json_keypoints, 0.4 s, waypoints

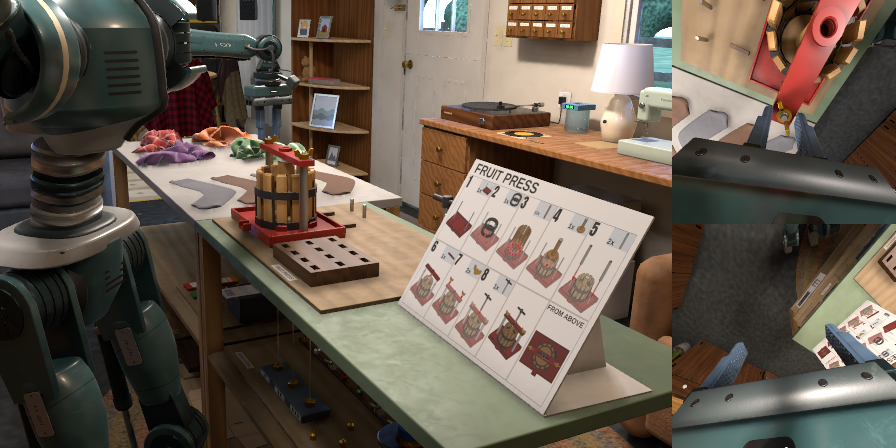R 382 -249 520, 0 0 -100, 0 100 0, 110. L 100 649 226, 1 0 -100, -62 -79 0, 32. Base. Camera 724 -1062 519, -24 93 -28, 97 26 1
{"right": {"points": [381.5, -249.4, 640.0, 381.5, -314.4, 520.0, 381.5, -184.4, 520.0]}, "left": {"points": [98.8, 649.5, 346.1, 83.6, 628.8, 226.1, 115.5, 669.7, 226.2]}, "base": [0.0, 0.0, 0.000]}

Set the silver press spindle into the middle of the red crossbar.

{"right": {"points": [381.5, -249.7, 639.9, 381.5, -314.6, 519.9, 381.5, -184.6, 520.0]}, "left": {"points": [141.0, 632.5, 386.5, 127.0, 606.0, 266.7, 163.8, 650.7, 266.5]}, "base": [0.0, -0.1, 0.000]}
